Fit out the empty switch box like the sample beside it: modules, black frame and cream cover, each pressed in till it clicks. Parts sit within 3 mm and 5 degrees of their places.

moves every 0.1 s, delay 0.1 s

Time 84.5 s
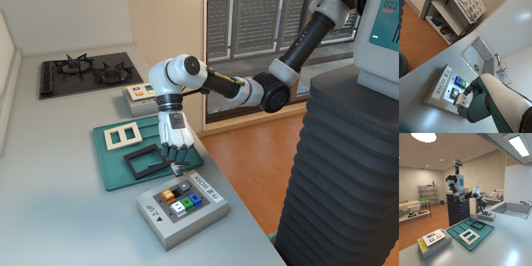C534 R486625392483598491545500411013t515527624i515566625m507545563r490543556l478541551e551600446

R499505480500488500500t501505499i501494499m500499504r500499503l500499503
R501507486500493501500t501507499i501492498m500500502l500500502
R502506492500496501500m500501500r500500499l501500500
R501505497i500493498r500500499l501500499
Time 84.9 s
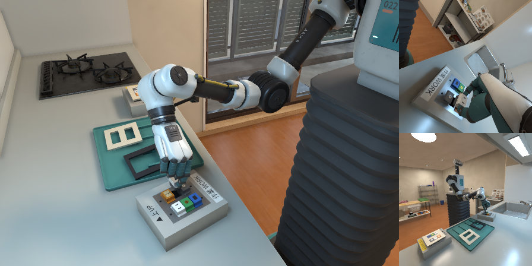C534 R485628385485598489558500418013t515527624i515566626m507544567r490542560l478541554e547595437

Rt500505499i500495499
Rt500504499i500496499m500500501r500500501l500500501
Ri501497499m500499502
Rt500503499m500499503r500499502l500500502
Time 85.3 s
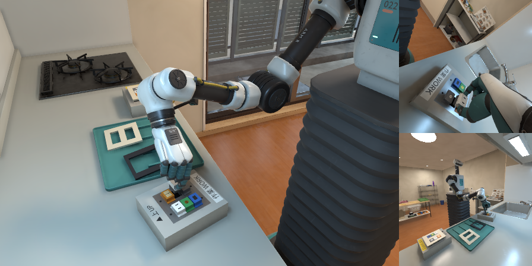C534 R485629385484598489559500419013t515527625i515566625m507544566r490542559l478540554e547594436

R502499500r500499502
R502500500t500508498i501492498
R502504499t501515496i502485496l501500500
R501508499t502524492i503477492m500501498r500501498l501500499
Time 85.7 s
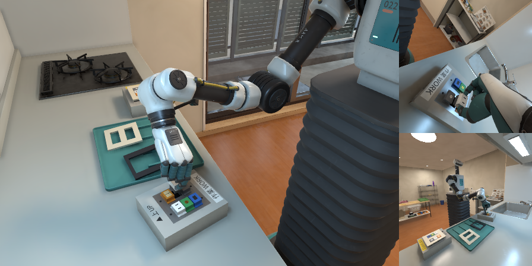C534 R485629385484598489559500419013t515527624i515566625m507543569r490541561l478540555e547595436

R502511499500499499500t503529490i504472489m500500497l501501498
R502511500t503527491i505474490r500501497
R501506500500500500500t503525492i501476491m500500497r500501497l500501498
Rt505531488i495470486l500500498
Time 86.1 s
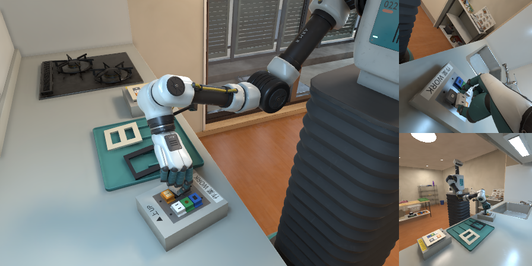C534 R485633384485598488559499419010t515529624i526564625m507544566r490542559l479541553e547594436

Rt507537483i497464481m500501498r500501498l500500498
Rt509533487i501468485m500501498
Rt508526490i503475490r500501499
R502501500t506518495i501483495m500501498r500501498l500501499
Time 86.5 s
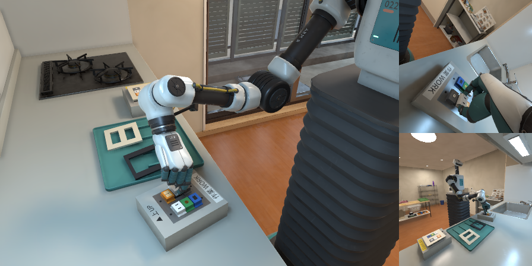C534 R485633384485598488559500419011t515528624i517565625m507545563r490543556l478541551e547594436

R503496500t504512497i500489497
R503494500t503509498i501492498r499500499
R502494500t502507499i501494499m500500501r500500501l500500501
Rt499505499i500495499m500499502r500499502l501499502
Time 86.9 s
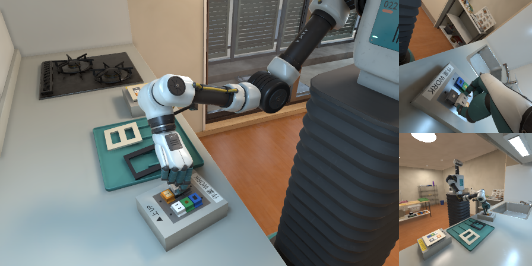C534 R485633384485598489559500419013t518527624i515565625m507546562r490543555l478542550e547595436

Rt499504499i501496499m500499504r500499503
R501498499t498503499i500496499m500499504r500499503l501499503
Ri501497499m499499504r500499503l501499503
Rt499504499i500496499m499499504r500499503
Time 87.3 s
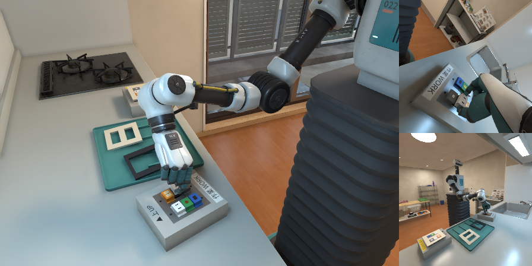C534 R485632384485598489559500419014t516526625i515566625m507544566r490542559l479541553e547595436

Rt500508498i501492498m500500502r500499501
Rt501513497i502487497m500501499r500500499l500500499
R502498500t501518495i503482495m500500497r500501497l500501498
Rt501518495i503482494m500500497
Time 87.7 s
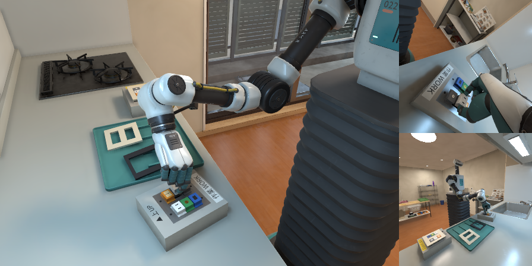C534 R485632384485598489559500419012t516527624i515566625m506544567r490541560l479540554e547595436

Rt501516496i502484495m500500497r500501497l500501498
Rt501513497i502487497m500501498
Rt501511497i502490497m500501498
Rt500508498i501492498l500500499
